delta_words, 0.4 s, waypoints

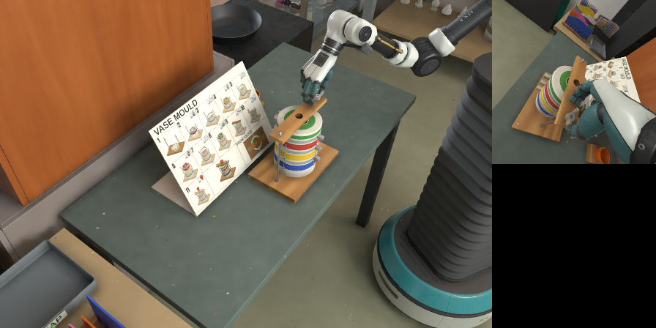R 220 916 1163, 0 100 0, -70 0 -72, 43, tips 8 18 124, 24 76 125, 6 76 125, -10 40 66, -22 40 59. Base. Camera 1148, 0 72 69, 100 0 0

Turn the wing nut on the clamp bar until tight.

R right 3 near 4 tipaway 0 open 3t508497501i500500500m500500500r500500500l500500499 B500500500
